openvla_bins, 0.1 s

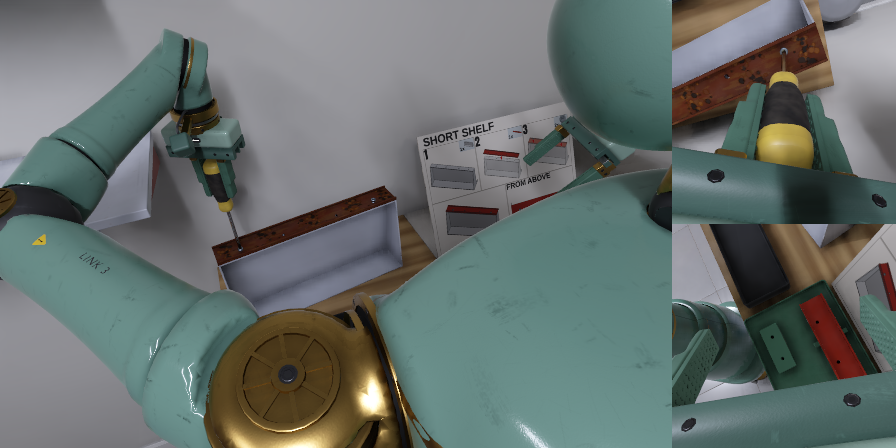R 376 -86 702, -61 62 49, -5 -65 75, 110. L -198 -61 672, 7 75 66, -98 -8 19, 29. Base. Camera 1568, -7 -75 -66

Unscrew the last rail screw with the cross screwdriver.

128 128 128 128 128 128 255 128 128 128 130 156 152 0 128 128 128
